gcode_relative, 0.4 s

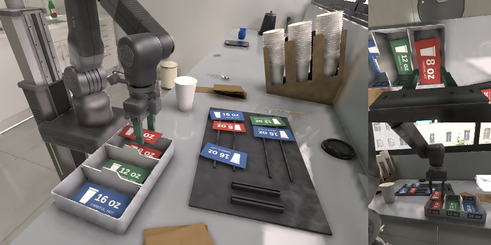R 399 -196 93, 1 0 -100, 5 100 0, 55. Base. Camera 630 -626 448, -22 80 -55, 96 29 4

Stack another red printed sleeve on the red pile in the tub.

G91 G1 X-1.8 Y-1.0 Z-4.6 A0.0 B0.0 C0.0 S52.5
